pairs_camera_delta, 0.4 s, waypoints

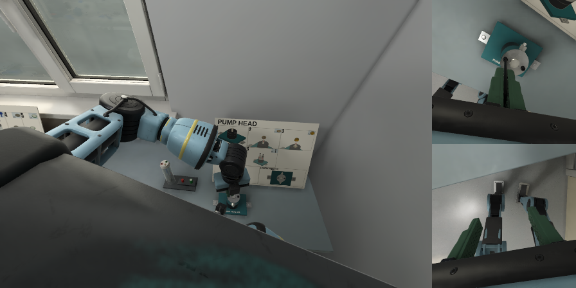R -11 322 508, 0 66 75, 100 5 -5, 70. L 52 181 638, 1 66 75, 98 -16 12, 4. Base. Head 22 48. Camera 721, 0 -67 -74

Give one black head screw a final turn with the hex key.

R: position x=+0 y=+0 z=+0 | L: position x=-6 y=+1 z=+0 rotation rx=+0.4 ry=+20.1 rz=+23.7 grip=-4
